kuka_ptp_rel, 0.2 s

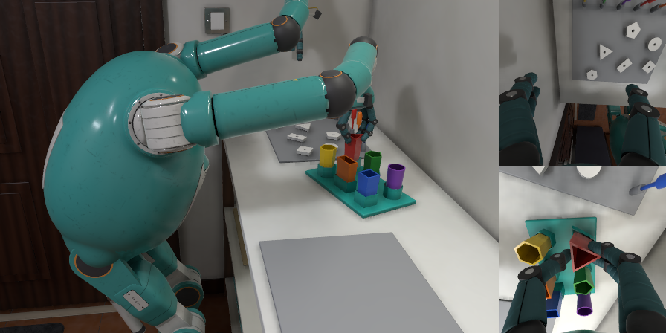R joints 120 32 -74 70 96 -93 46, 562 23 959, 3 2 -100, 95 31 4, 24, tips 0 -23 145, 12 16 147, -12 21 146. L joints 132 12 83 87 -105 -115 14, 475 417 1109, 0 0 -100, 0 -100 0, 126, tips 0 75 145, 12 -74 147, -12 -74 147. Torso joints 406. Base. Camera 113 -1094 1434, 13 89 -44, 99 -14 1

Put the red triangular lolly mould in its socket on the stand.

R: PTP_REL {A1 -1.16, A2 -0.29, A3 -0.31, A4 0.49, A5 -0.88, A6 0.98, A7 0.35}
R: GRIP(8.6)
L: PTP_REL {A1 -0.03, A2 0.09, A3 0.04, A4 -0.07, A5 0.03, A6 0.02, A7 0.00}
